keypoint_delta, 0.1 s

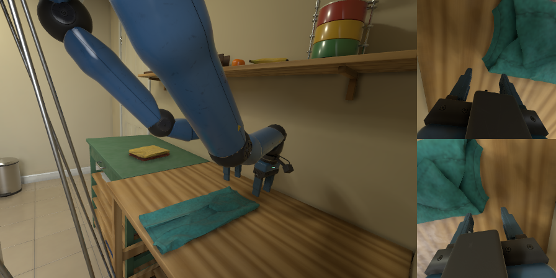R 233 330 693, -5 100 6, 77 0 64, 61. L 133 329 812, 5 100 -7, -77 0 -64, 61. Base. Camera 397, 2 21 98, 100 -8 0

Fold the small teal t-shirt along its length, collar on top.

R497517498507501503500500496 L502517499501500504494501497 B500500500
